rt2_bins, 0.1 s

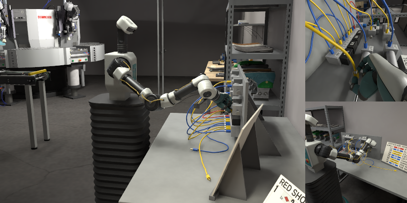R 697 -297 201, 75 1 -66, -1 100 0, 2, tips 19 34 107, 18 58 109, 6 45 63, -10 43 56, -22 42 51. Base. Camera 634 -2028 651, -21 95 -22, 98 21 -1

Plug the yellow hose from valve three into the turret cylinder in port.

0 129 128 128 128 128 128 245 128 126 128 128 130 128 128 128 128 128 128 128 128 128 128 128 128 128
